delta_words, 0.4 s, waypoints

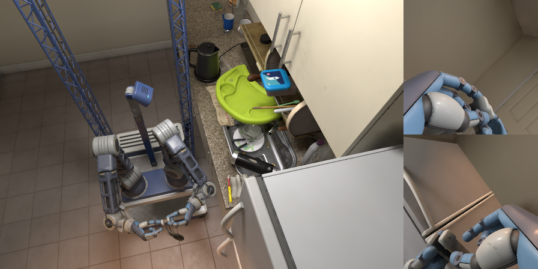R -191 1164 310, 95 -9 29, 26 -24 -93, 10, tips 13 23 105, 13 55 106, 6 36 62, -9 34 55. L -147 1148 332, -95 -18 -24, -25 6 97, 1, tips 13 -30 106, 22 -56 106, 5 -32 88, -9 -32 89. Camera 2238, -1 84 55, 100 1 0

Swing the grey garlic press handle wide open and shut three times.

R right 4 down 6 near 2 tipnear 2 tipright 3 close 10t500506500i501493500m500500500r500500500 L right 0 tipaway 0 close 1t504478492i495518494m499500500r500500500
